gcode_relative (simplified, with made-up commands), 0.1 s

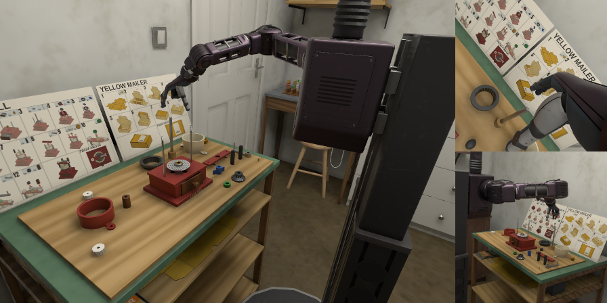R 578 -132 238, -1 1 -100, 100 8 -1, 81, tips 13 -10 103, 20 88 105, 5 89 105, -9 34 55, -18 33 50. Base. Camera 24 661 523, 36 -83 -43, -91 -41 5

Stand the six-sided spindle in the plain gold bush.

G91 G1 X4.5 Y-2.1 Z0.0 A0.0 B0.0 C1.5 S62.9
M100 (index) -0.1 -1.8 -0.8
M100 (middle) 0.0 -1.8 0.0
